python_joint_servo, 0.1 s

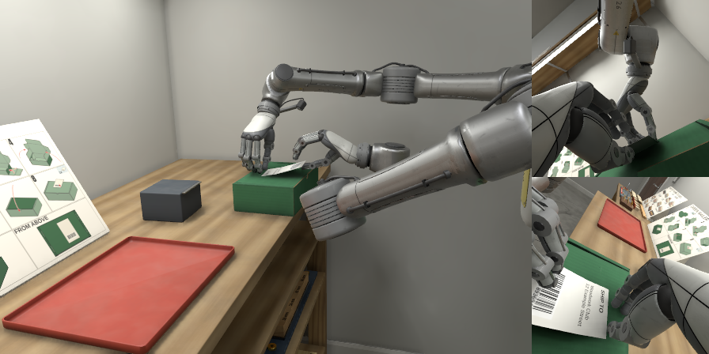R joints 84 32 -64 60 113 -70 -49, 760 -37 941, 0 1 -100, 2 100 1, 19, tips 16 34 134, 25 70 135, 6 69 135, -11 70 131. L joints 62 10 -80 93 -35 -114 96, 648 -66 967, 83 24 -50, -45 -23 -86, 20, tips 15 -31 135, 25 -67 135, 6 -66 135, -11 -67 131. Torso joints 635. Base. Camera 87 921 1226, 55 -79 -26, -83 -56 -4
right.servo_j([1.473, 0.565, -1.122, 1.040, 1.974, -1.220, -0.859])
right.gripper.move(0.019)
right.move_thumb(0.016, 0.034, 0.134)
right.move_index(0.025, 0.070, 0.135)
right.move_middle(0.006, 0.069, 0.135)
right.move_ring(-0.011, 0.070, 0.131)
left.servo_j([1.088, 0.173, -1.402, 1.616, -0.603, -1.983, 1.681])
left.gripper.move(0.020)
left.move_thumb(0.015, -0.031, 0.135)
left.move_index(0.025, -0.067, 0.135)
left.move_middle(0.006, -0.066, 0.135)
left.move_ring(-0.011, -0.067, 0.131)
torso.move(0.635)
base.move(0.000, 0.000, 0.000)

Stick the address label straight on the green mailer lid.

right.servo_j([1.462, 0.558, -1.121, 1.025, 1.975, -1.220, -0.878])
right.gripper.move(0.036)
right.move_thumb(0.013, 0.020, 0.136)
right.move_middle(0.007, 0.073, 0.137)
left.servo_j([1.069, 0.173, -1.373, 1.596, -0.626, -1.943, 1.667])
left.move_thumb(0.015, -0.031, 0.134)
left.move_index(0.026, -0.067, 0.135)
torso.move(0.634)
